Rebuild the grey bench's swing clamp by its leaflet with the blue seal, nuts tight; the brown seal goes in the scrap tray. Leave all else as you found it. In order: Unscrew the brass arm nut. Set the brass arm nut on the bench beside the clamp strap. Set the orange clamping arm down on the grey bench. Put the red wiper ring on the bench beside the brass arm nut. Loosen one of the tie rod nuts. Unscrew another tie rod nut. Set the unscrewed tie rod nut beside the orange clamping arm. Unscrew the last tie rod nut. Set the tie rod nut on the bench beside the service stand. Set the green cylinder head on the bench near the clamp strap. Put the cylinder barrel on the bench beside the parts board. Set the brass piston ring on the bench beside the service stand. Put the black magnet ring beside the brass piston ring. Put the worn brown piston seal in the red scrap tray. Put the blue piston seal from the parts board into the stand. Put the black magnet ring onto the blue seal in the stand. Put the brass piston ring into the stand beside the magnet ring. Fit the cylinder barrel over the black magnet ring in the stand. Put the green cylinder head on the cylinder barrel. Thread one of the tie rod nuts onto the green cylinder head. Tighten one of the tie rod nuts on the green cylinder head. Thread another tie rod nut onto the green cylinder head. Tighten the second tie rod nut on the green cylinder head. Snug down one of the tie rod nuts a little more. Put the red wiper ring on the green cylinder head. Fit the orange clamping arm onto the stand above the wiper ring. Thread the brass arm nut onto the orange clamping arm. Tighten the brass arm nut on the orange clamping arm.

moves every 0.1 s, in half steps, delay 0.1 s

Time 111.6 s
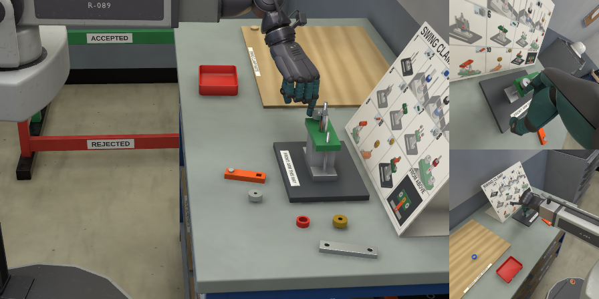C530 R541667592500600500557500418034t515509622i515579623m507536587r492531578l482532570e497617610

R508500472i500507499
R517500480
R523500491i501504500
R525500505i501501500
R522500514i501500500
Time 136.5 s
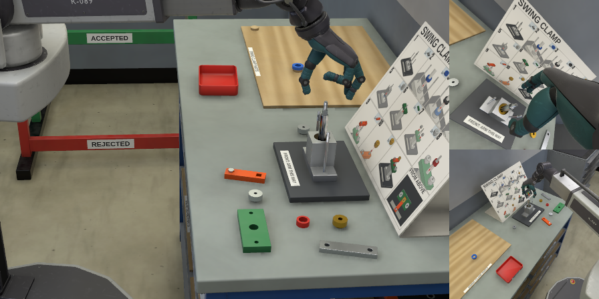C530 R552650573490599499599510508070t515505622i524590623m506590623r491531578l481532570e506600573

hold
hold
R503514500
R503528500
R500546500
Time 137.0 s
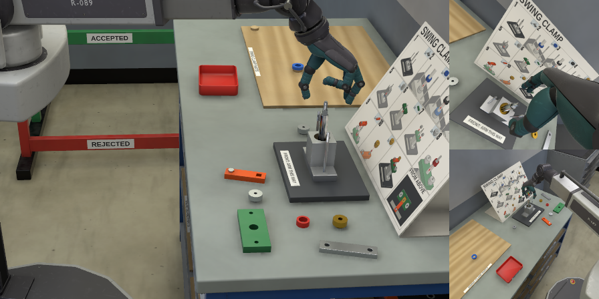C530 R552652573490599499599510508070t515505622i524590623m506590623r491531578l481532570e506601573

R500560500
R501566498
R501566498
R500560500
R500550500
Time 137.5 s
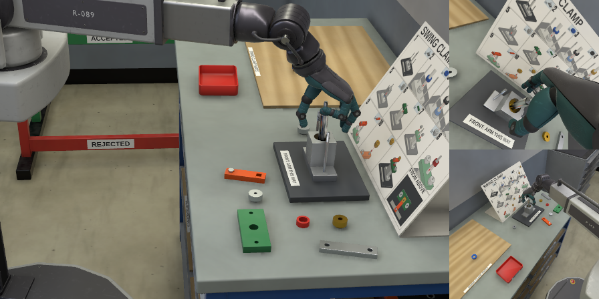C530 R552669573490599499599510508070t515505622i524590623m506590623r491531578l481532570e506614573

R501536498
R501524498
hold
R501502498
hold
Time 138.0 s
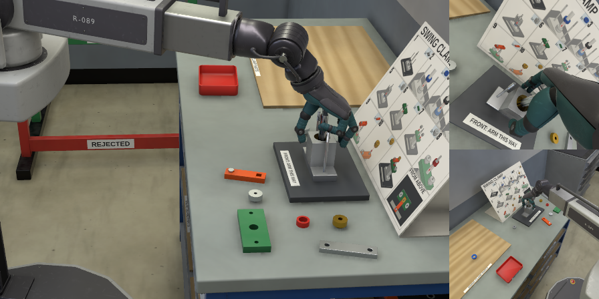C530 R552676573490599499599510508070t515505622i524590623m506590623r491531578l481532570e506622573

hold
Rt500502500i500497500m500496500
R500500500t500504500i500496500m500495500
Ri500495500m500495500
Rt500504500i500494500m500495500
Ri500493500m500495500
Rt500503500i500493500m500495500
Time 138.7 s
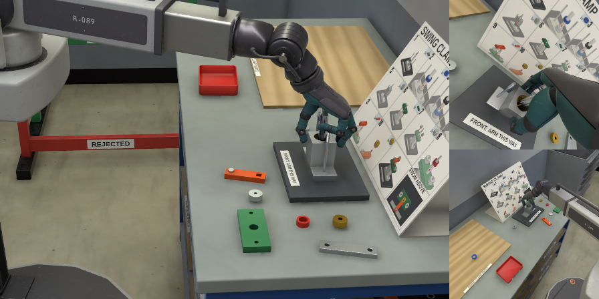C530 R552676573490599499599510508059t515509622i524583623m506583623r491531578l481532570e506622573

Rt500503500i500494500m500495500
Rt500503500i500494500m500495500
Rt499504500i500495500m500495500
Rt499504500i500501500m500495500
Rt499500500i499500500m500499500
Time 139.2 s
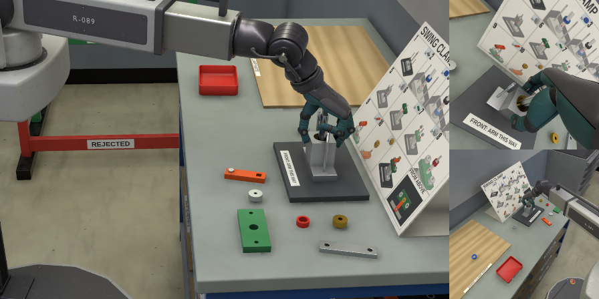C530 R552676573490599499599510508048t515513622i524576623m506577623r491531578l481532570e506622573

Rt501511499i499494500m500495499r500499498l501500499
Rt502522496i499488499m500489497r501499496l502499496
Rt503531492i499484498m499484495
Rr500499496l502500496
Rt503532491i498482497m499483495r500499496l501500496
Rr500499496
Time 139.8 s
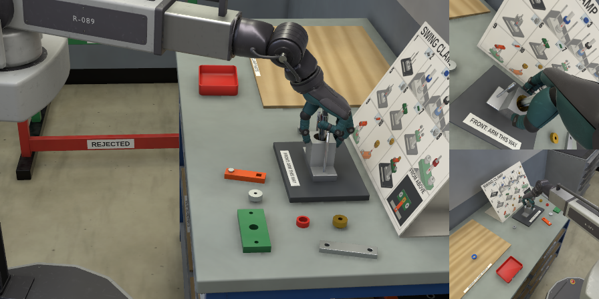C530 R552676573490599499599510508045t515516622i524575623m506575623r492530574l483531566e506622573

Rr500499496l501499496
Rr500499496l501500496
hold
R501496498t503532490i499483497r500499496l500500497
R501488498
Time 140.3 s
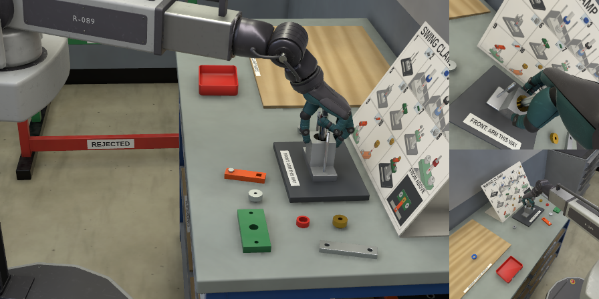C530 R552676573490599499599510508045t515515622i523575623m506575623r492529569l484531559e506622573

R501478498r500500496l500500498
R501470498
R500458500
R500442500r500500497
R501432498
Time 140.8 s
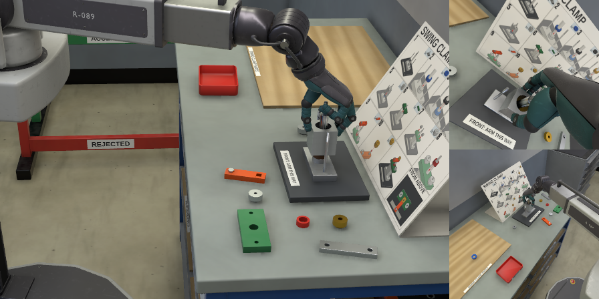C530 R552667573490599499599510508044t515516622i524575623m506575623r492528565l483531557e505616573

R501432498
R501432498502500501500
R501432498
R501432498
R500432500
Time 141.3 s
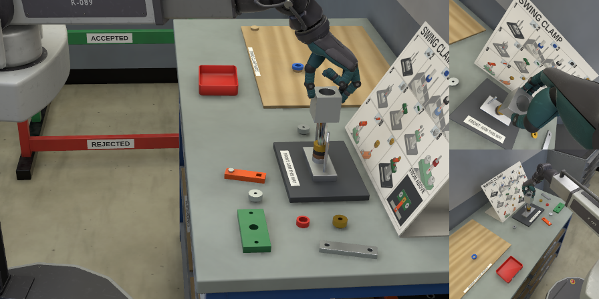C530 R552649573490599499599510508044t515516622i524575623m506575623r492528564l483531556e506600573

R502430501
R502430504
R498444514
R495470530
R492500549
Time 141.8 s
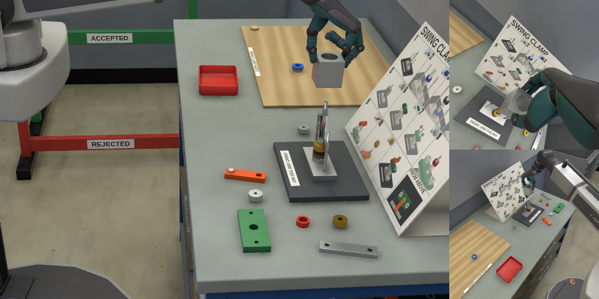C530 R551632575490599499599510508044t515516622i524575623m506575623r492528564l483531556e506585574

R489532565
R487552573
R487560576
R486562578
R486560578
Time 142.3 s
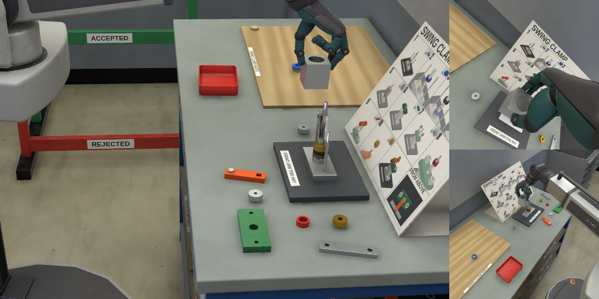C530 R548643595489599499599511508044t515516622i524575623m506575623r492528564l483531556e502593589

R486560578
R487560576
R487560576
R486560578
R486560578
